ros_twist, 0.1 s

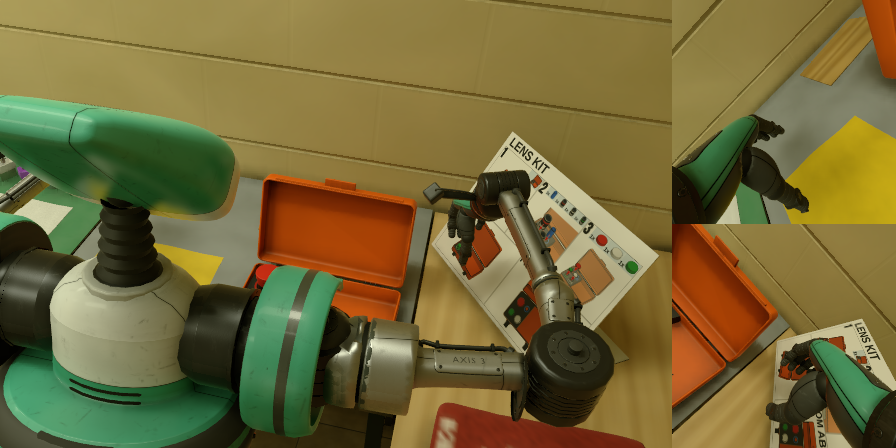R 515 -386 187, 0 0 -100, 97 26 0, 60, tips 15 9 125, 21 84 125, 4 84 125, -12 85 122, -27 87 109. L 551 244 117, -2 -2 -100, -98 22 1, 96, tips 15 12 123, 21 -102 125, 4 -106 125, -13 -107 122, -28 -104 102. Base. Camera -478 -336 950, 78 14 -60, 21 -98 5

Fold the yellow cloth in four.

right_twist: {linear: {x: 0.000, y: 0.000, z: 0.000}, angular: {x: 0.00, y: 0.00, z: 0.00}}
right_gripper: {position: 0.060}
right_thumb: {thumb_x: 0.000, thumb_y: 0.000, thumb_z: 0.000}
right_index: {index_x: 0.000, index_y: 0.000, index_z: 0.000}
right_middle: {middle_x: 0.000, middle_y: 0.000, middle_z: 0.000}
right_ring: {ring_x: 0.000, ring_y: 0.000, ring_z: 0.000}
right_little: {little_x: 0.000, little_y: 0.000, little_z: 0.000}
left_twist: {linear: {x: -0.094, y: 0.050, z: -0.040}, angular: {x: -0.05, y: 0.00, z: -0.02}}
left_gripper: {position: 0.095}
left_thumb: {thumb_x: 0.000, thumb_y: 0.000, thumb_z: 0.000}
left_index: {index_x: 0.000, index_y: 0.000, index_z: 0.000}
left_middle: {middle_x: 0.000, middle_y: 0.000, middle_z: 0.000}
left_ring: {ring_x: 0.000, ring_y: 0.000, ring_z: 0.000}
left_little: {little_x: 0.000, little_y: 0.000, little_z: 0.000}
cmd_vel: {linear: {x: 0.000, y: 0.000}, angular: {z: 0.00}}
